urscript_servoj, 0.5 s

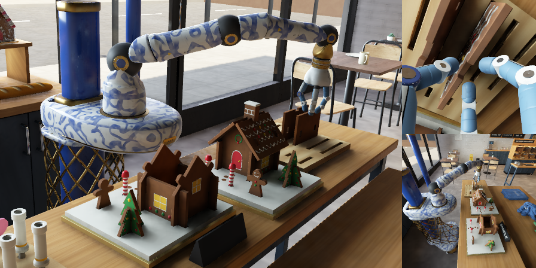R joints -35 66 31 36 -25 85 55, 505 447 132, -7 1 -100, 100 -4 -7, 28, tips 0 -22 147, 19 11 146, -19 11 147. Torso joints 579. Base. Camera 1173 -1031 573, -58 75 -33, 78 62 6
servoj([-0.6075, 1.1433, 0.5444, 0.6276, -0.4355, 1.4866, 0.9535])
rq_move(205)
set_thumb([0.000, -0.022, 0.147])
set_index([0.019, 0.011, 0.146])
set_middle([-0.019, 0.011, 0.147])
set_torso([0.579])
set_base([0.000, 0.000, 0.0000])

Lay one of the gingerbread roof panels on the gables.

servoj([-0.5992, 1.1562, 0.5377, 0.6691, -0.4355, 1.4338, 0.9593])
rq_move(231)
set_thumb([0.000, -0.013, 0.147])
set_index([0.012, 0.008, 0.146])
set_middle([-0.013, 0.007, 0.146])
set_base([0.000, 0.000, 0.0002])
